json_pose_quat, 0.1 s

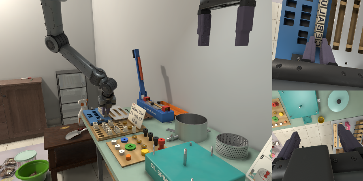R 340 -412 460, 0 0 -100, 0 -100 0, 94. L 276 350 63, 0 50 -87, 100 0 0, 16. Base. Camera -26 -740 455, 41 88 -23, 90 -43 -2
{"right": {"position": [0.340, -0.412, 0.460], "rotation": [0.000, -1.000, 0.000, 0.000], "gripper": 0.094}, "left": {"position": [0.276, 0.350, 0.063], "rotation": [0.183, -0.684, -0.681, -0.183], "gripper": 0.016}, "base": [0.000, 0.000, 0.000]}

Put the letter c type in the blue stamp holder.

{"right": {"position": [0.339, -0.412, 0.460]}, "left": {"position": [0.276, 0.349, 0.061], "gripper": 0.010}}
